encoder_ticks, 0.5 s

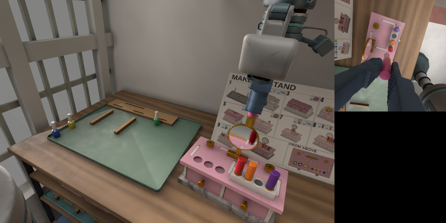R joints 37 33 87 1 62 -125, 505 -359 309, -1 2 -100, -100 4 1, 17. Torso joints 298. Base. Camera 111 -376 483, 75 44 -49, 52 -85 4
2473,2419,3034,2055,2749,622,17,298,0,0,2048

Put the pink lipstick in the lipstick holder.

2526,2533,3010,2050,2657,571,0,298,0,0,2048
